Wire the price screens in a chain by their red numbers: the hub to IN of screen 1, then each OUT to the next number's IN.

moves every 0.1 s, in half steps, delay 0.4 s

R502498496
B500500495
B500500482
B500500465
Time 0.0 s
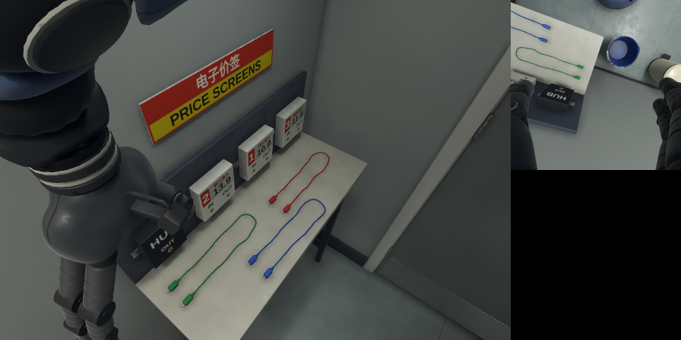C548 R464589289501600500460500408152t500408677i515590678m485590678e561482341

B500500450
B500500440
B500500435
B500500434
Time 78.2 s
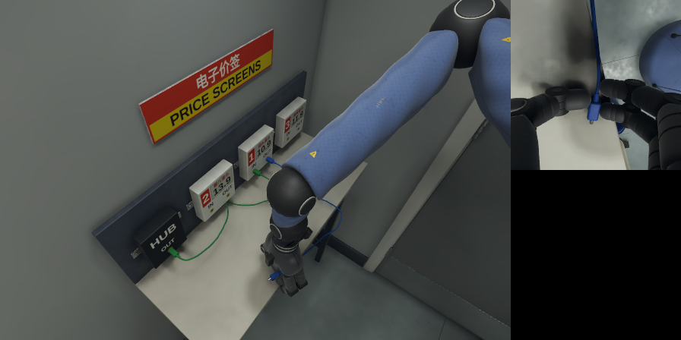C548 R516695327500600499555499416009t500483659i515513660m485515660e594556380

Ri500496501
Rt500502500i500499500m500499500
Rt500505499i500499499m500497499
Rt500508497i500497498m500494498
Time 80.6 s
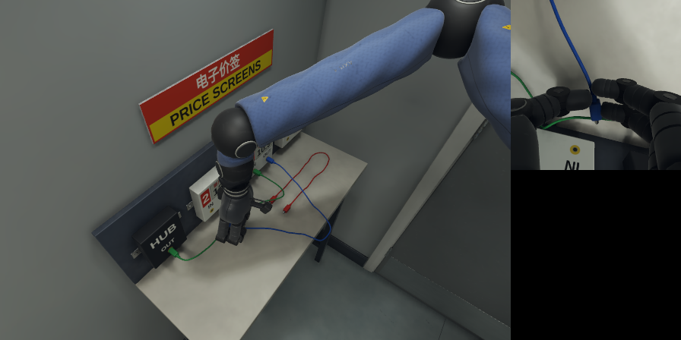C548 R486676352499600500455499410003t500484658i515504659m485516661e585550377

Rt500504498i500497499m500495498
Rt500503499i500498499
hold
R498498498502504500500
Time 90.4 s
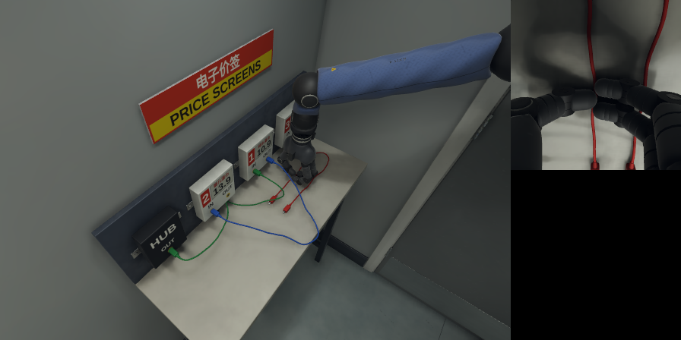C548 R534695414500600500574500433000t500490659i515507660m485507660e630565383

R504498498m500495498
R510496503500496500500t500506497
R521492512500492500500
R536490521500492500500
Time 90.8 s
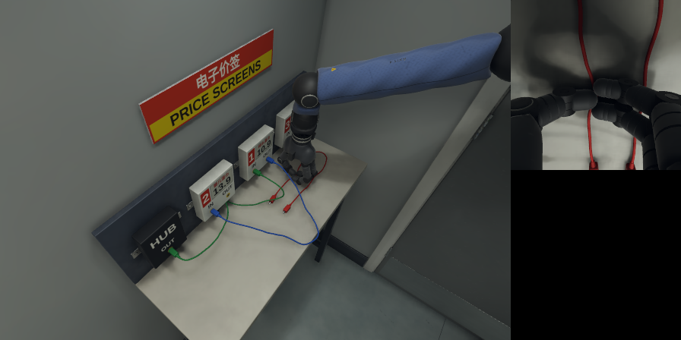C548 R534695414500600500574500433000t500490658i515506660m485506660e630565383

R544488528500492500500
R546490530500492500500
R546494530502492500500
R546496530502492498500
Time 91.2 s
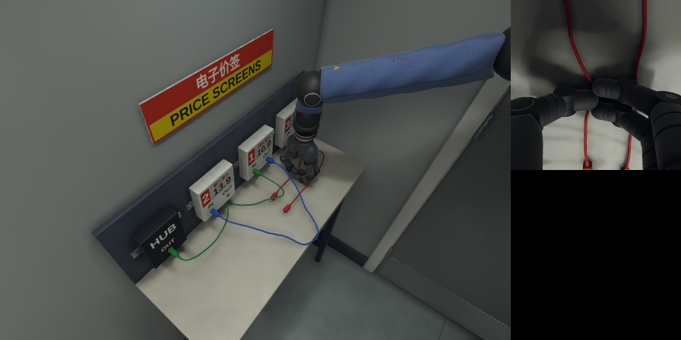C548 R537694416500600500577500436000t500491659i515506660m485505660e631565382

R546494530500494498500e522498496
R546494530500494500500e522500496
R540496527500492500500e516504497
R533498519502492500500e510504499
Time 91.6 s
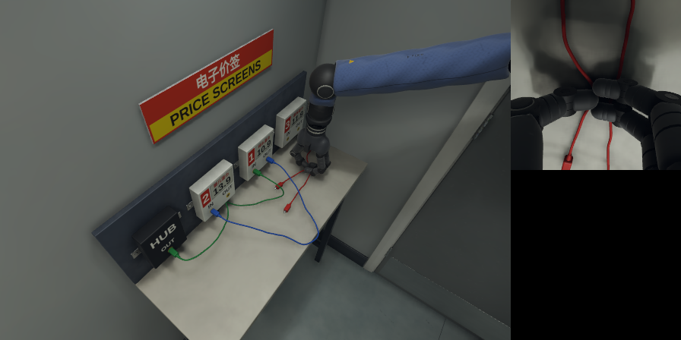C548 R547693423500600500580500441000t500491658i515506660m485505660e639565381

R519500512502494498500e502504500
R508502503
R500504498
hold
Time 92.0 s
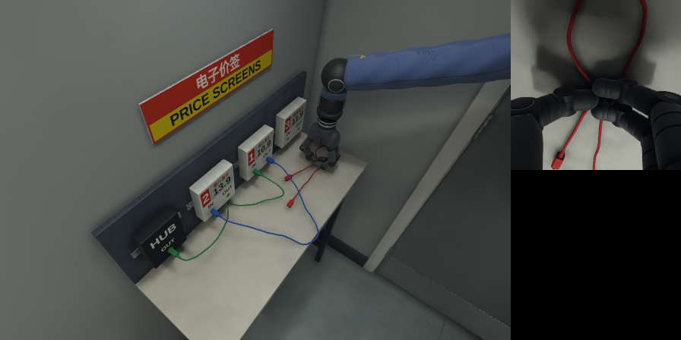C548 R556693430500600500584500445000t500491658i515506660m485505660e644565380

hold
hold
hold
hold
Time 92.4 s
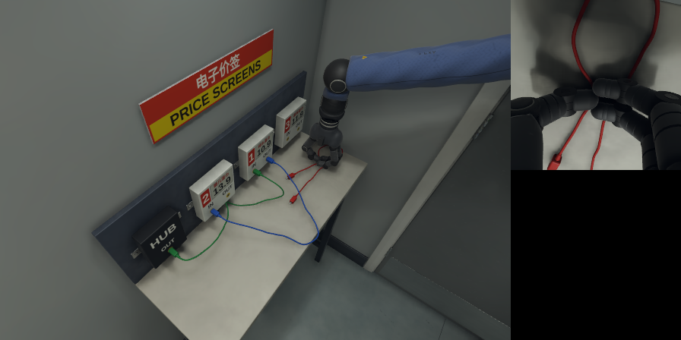C548 R558694431501600501585500447000t500491658i515506660m485505660e645565380

R500496496
hold
R500494496500500502500
hold
R500496498
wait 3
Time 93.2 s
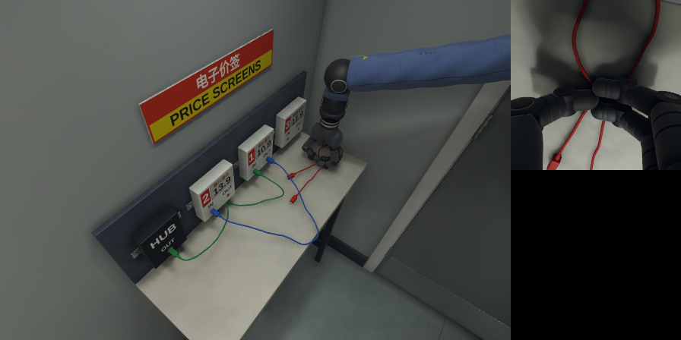C548 R558694431500600501585500447000t500491658i515506660m485505660e646565380

hold
hold
hold
hold
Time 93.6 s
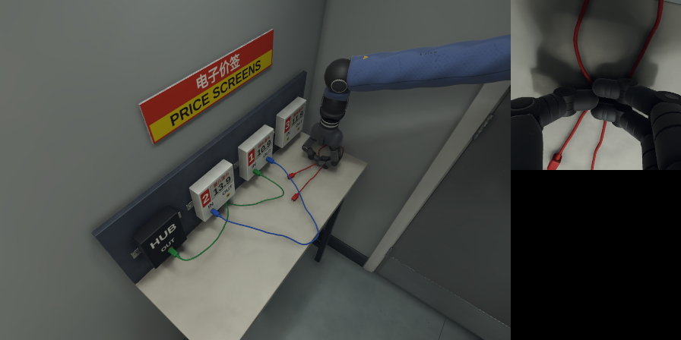C548 R558694431500600500585500447000t500491658i515506660m485505660e646565380

hold
hold
R508496503500496500500
R517494511500492500500e506514500
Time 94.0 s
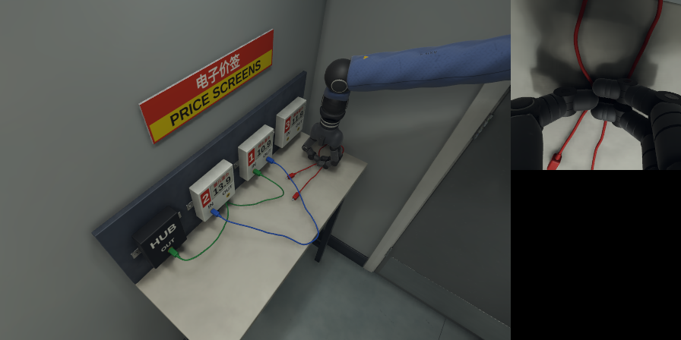C548 R558694431500600500585500447000t500491658i515506660m485505660e646565380

R528494520500492500500e516524499
R534498525500492500500e514522499
R530498521500490500500
R523496514500490498500
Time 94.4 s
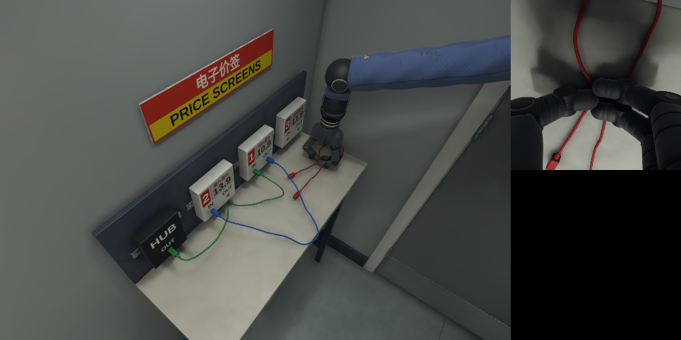C548 R559694432500600500586500449000t500491658i515506660m485505660e646565380

R511496507
hold
R500498498502500500500
R500496496
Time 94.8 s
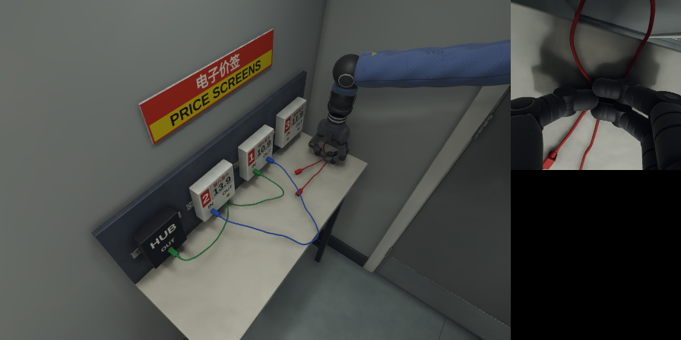C548 R566694437500600500589500455000t500491658i515506660m485505660e650568379

R500496496
hold
Rt500501498i500500499m500501499
Rt500493499i500509500m500509500
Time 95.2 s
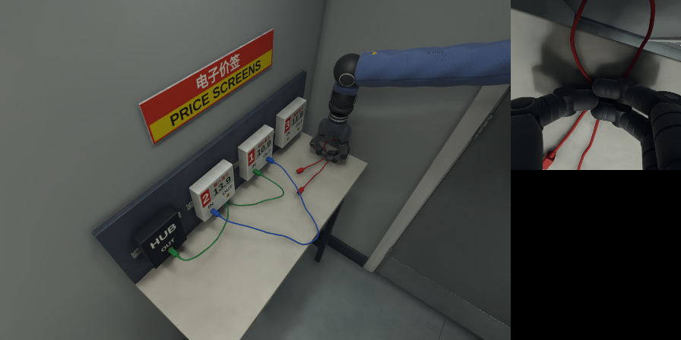C548 R567694438500600500590500456000t500491658i515506660m485505660e651568379

Rt500487500i500515500m500515500
Rt500487501m500514501
hold
hold
Rm500502500
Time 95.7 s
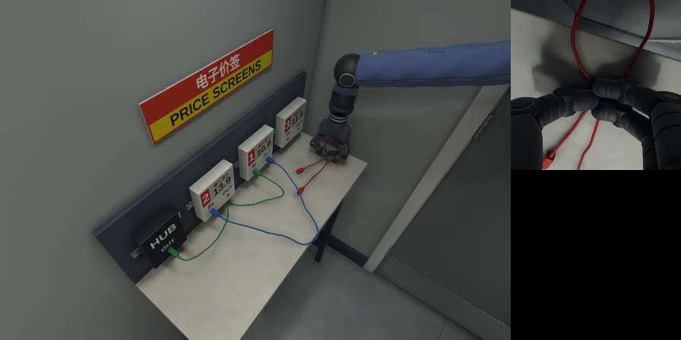C548 R567694438500600500590500456000t500490657i515507659m485507659e651568379

Rm500502500
hold
R500494498m500501500
R500484498
